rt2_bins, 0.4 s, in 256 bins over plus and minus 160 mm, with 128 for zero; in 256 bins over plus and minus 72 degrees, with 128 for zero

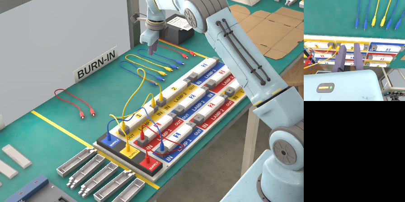R 695 -210 964, 10 4 -99, 25 -97 -2, 21. Base. Camera -180 798 1750, 53 -59 -61, -77 -64 -4

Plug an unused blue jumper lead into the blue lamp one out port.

0 140 123 80 123 146 108 182 128 128 128
